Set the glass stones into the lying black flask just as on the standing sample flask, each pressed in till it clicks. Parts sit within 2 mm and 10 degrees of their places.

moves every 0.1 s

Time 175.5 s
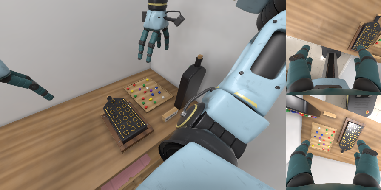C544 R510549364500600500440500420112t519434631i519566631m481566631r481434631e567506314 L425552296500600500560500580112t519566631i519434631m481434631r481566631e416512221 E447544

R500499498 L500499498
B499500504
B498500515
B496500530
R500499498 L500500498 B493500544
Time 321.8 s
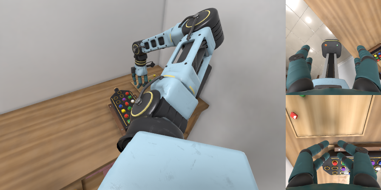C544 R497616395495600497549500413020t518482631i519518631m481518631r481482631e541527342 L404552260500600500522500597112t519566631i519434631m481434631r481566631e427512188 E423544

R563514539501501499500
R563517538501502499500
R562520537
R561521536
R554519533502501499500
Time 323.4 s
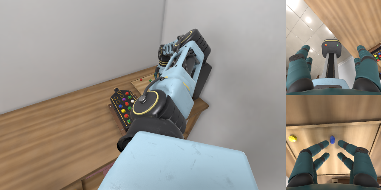C545 R530629416496600498546500411021t518482631i519519631m481519631r481481631e538542348 L404552260500600500522500597112t519566631i519434631m481434631r481566631e427512188 E423544

R499511501
R500508500
R500505498t500504500i500496500m500495500r500504500
hold
Rr500504500
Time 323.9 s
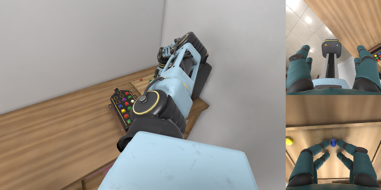C545 R529633416496600498547500411016t518484631i519517631m481516631r481484631e537544349 L404552260500600500522500597112t519566631i519434631m481434631r481566631e427512188 E423544

Rt500503500i500496500m500497500r500504500
Ri500497499m500496499r500504499
Ri500496499
R500498500t500502500i500496499m500496499r500503499
R499489500
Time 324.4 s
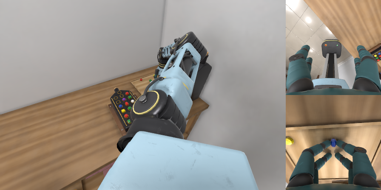C545 R529633416496600498547500411012t518486631i519515631m481511630r481488630e537544349 L404552260500600500522500597112t519566631i519434631m481434631r481566631e427512188 E423544

R495479498500502501500t500502499i500496499e506492496
R481471489500513501500t500503499r500502500e511482492
R465468480500525500500e512474488
R451469473500535500500e507468488
R443471469500540500500e502468489
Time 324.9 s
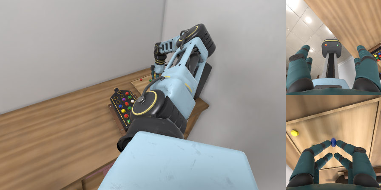C545 R521624412495600499527501404012t518487631i519514631m481509630r481490630e541536345 L404552260500600500522500597112t519566631i519434631m481434631r481566631e427512188 E423544

R439474466499542501500
R438478464499543501500
R438483463499543501500
R438489463499543501500
R438494462499543501500
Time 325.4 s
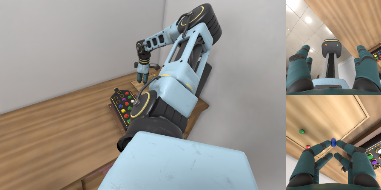C545 R497616400496600502471501404012t518487631i519514631m481509630r481491630e538524343 L404552260500600500522500597112t519566631i519434631m481434631r481566631e427512188 E423544

R438498462499543501500
R439500461499543501500
R441502461500542501500e475497509
R448504464500538501500e477501510
R458506470500532502500e480504509
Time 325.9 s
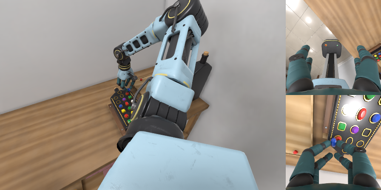C545 R473616386498600505424501435012t518487631i519514631m481509630r481491630e528520345 L405552260500600500522500597112t519566631i519434631m481434631r481566631e427511188 E423544

R472507480500521502500
R485508490
R494505497499505501500
R498503499
hold
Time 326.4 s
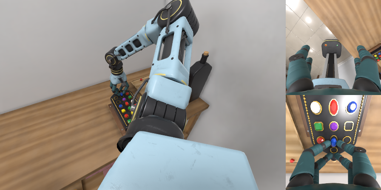C545 R466618381498600504413500451012t518487631i519514631m481509630r481491630e524522347 L405552260500600500522500597112t519566631i519434631m481434631r481566631e427511188 E423544

hold
hold
R501499499
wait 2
R501501499
R502503499
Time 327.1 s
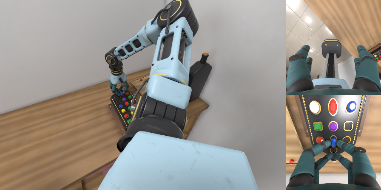C545 R466619381497600504413500451012t518487631i519514631m481509630r481491630e524522347 L405552260500600500522500597112t519566631i519434631m481434631r481566631e427511188 E423544

R502505498
R501505499t500502499i500497499
R501504499t500501500i500499500
R501502499t500499500i500501500m500501500r500499500
Rt500497500i500503500m500503500r500497500
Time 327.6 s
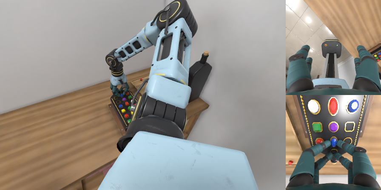C545 R466621381497600504413500451013t518486631i519516631m481509630r481490630e524523348 L405552260500600500522500597112t519566631i519434631m481434631r481566631e427511188 E423544

hold
hold
Ri500499500m500504500r500496500
Ri500499500m500504501r500496501
hold
Rm500503501
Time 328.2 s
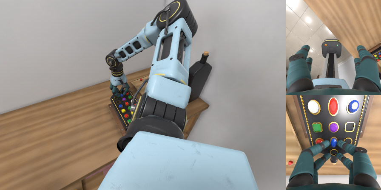C545 R466621381497600504413500451017t518484631i519516631m481516631r481485631e524523348 L405552260500600500522500597112t519566631i519434631m481434631r481566631e427511188 E423544

hold
Rr500499500
hold
R500498499
R500492499
R500487499t500504500i500496500m500495500r500504500
R501487499
Rt500504500i500496500r500504500
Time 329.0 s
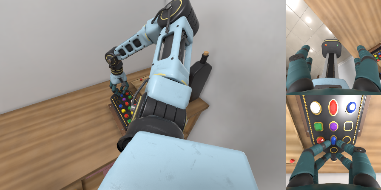C545 R466618381497600504413500451010t518487631i519514631m481513631r481487631e524522347 L405552260500600500522500597112t519566631i519434631m481434631r481566631e427511188 E423544

Rt500504500i500496500m500495500r500504500
Rt500504500i500496500m500495500r500504500
Rt500504500i500496500r500504500
Rt500504500i500496500m500495500r500504500
Rt500504500i500496500m500496500r500504500
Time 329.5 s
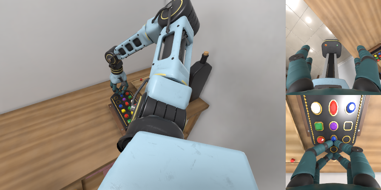C545 R466617381497600504413500451000t518492631i519508631m481507631r481492631e524521347 L405552260500600500522500597112t519566631i519434631m481434631r481566631e427511188 E423544

R500500499t500504500i500496500r500504500
R500506499t500503499i500495498m500495498r500505498
R500512499t500512494i500481490m500481490r500519490
R501512499t500508496i500488494m500487494r500512494
Rt500509496i500486494m500486493r500513494
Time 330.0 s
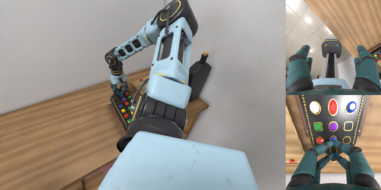C544 R466619382497600504413500451000t518494630i519507630m481505631r481494631e524522348 L404552261500600500522500597112t519566631i519434631m481434631r481566631e427512189 E423544

Rt500505498i500492497m500492496r500508497
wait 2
R501508499
R502506500
R506496504t500501500i500497499m500497498r500503498
R512486511502501501500t500492500i500506500m500507499r500494499
